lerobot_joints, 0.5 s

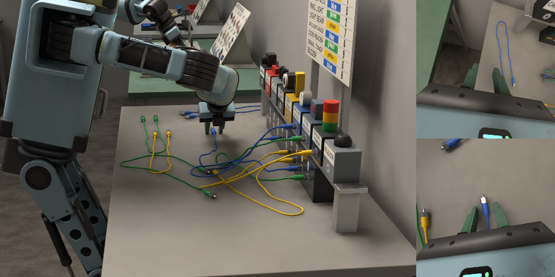R joints 93 16 -109 90 -88 37 -24, 427 73 16, -3 56 -83, 100 7 1, 33. L joints 114 102 -101 141 -116 65 45, 365 416 196, 57 1 -82, 2 -100 0, 33. Torso joints 487. Base. Camera 247 -1784 649, 8 94 -33, 100 -9 0
{"right_j1.pos": 93.4, "right_j2.pos": 15.8, "right_j3.pos": -108.6, "right_j4.pos": 90.4, "right_j5.pos": -88.2, "right_j6.pos": 36.6, "right_j7.pos": -24.1, "right_grip.pos": 30, "left_j1.pos": 113.9, "left_j2.pos": 102.0, "left_j3.pos": -100.9, "left_j4.pos": 140.7, "left_j5.pos": -116.3, "left_j6.pos": 64.6, "left_j7.pos": 45.3, "left_grip.pos": 30, "t1.pos": 487.4, "forward.pos": 0.0, "left.pos": 0.0, "turn_left.pos": 0.0}

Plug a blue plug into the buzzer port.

{"right_j1.pos": 93.6, "right_j2.pos": 15.5, "right_j3.pos": -108.9, "right_j4.pos": 90.3, "right_j5.pos": -88.7, "right_j6.pos": 36.9, "right_j7.pos": -23.4, "right_grip.pos": 0, "left_j1.pos": 114.0, "left_j2.pos": 102.0, "left_j3.pos": -100.8, "left_j4.pos": 140.7, "left_j5.pos": -116.2, "left_j6.pos": 64.6, "left_j7.pos": 45.2, "left_grip.pos": 30, "t1.pos": 487.2, "forward.pos": 0.2, "left.pos": 0.1, "turn_left.pos": 0.0}
